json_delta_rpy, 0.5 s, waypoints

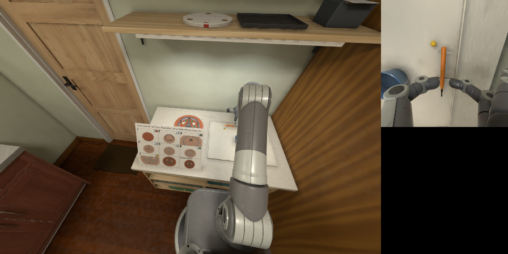R 733 -133 923, 5 0 -100, 100 -3 5, 18, tips 0 -22 158, 30 125 157, 0 20 160, -30 123 159. Base. Camera 16 164 1702, 63 6 -77, 10 -100 0

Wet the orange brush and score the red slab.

{"arm": {"position": {"x": -0.9, "y": -0.8, "z": -9.7}, "rotation": {"roll": -0.1, "pitch": 0.0, "yaw": -0.1}, "thumb": {"thumb_x": 0.0, "thumb_y": 0.9, "thumb_z": -0.7}, "index": {"index_x": 0.0, "index_y": 0.1, "index_z": 0.1}, "middle": {"middle_x": 0.0, "middle_y": 0.3, "middle_z": 0.2}, "ring": {"ring_x": 0.0, "ring_y": 2.0, "ring_z": -1.5}}}
